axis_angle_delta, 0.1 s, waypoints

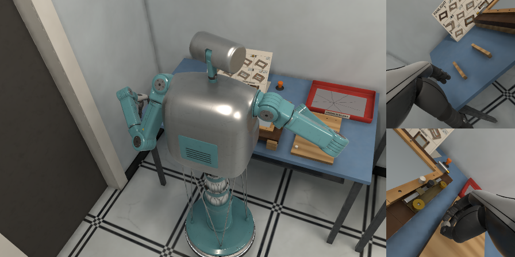R 385 -323 114, 0 0 -100, 100 8 0, 9, tips 16 36 124, 24 60 125, 6 60 125. L 151 490 196, 0 0 -100, -100 0 0, 96, tips 15 12 123, 21 -106 124, 4 -106 125. Base. Camera -910 -423 1401, 60 35 -72, 41 -91 -9

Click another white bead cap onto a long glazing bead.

right position: 2.9 4.6 2.1; rotation: 0.00 0.00 1.00 3.5; gripper: 0.0; thumb: 0.1 1.0 -0.3; index: -0.1 -0.5 -0.1; middle: 0.0 -0.5 -0.2
left position: 0.1 0.0 0.0
base: 0.0 0.0 0.0
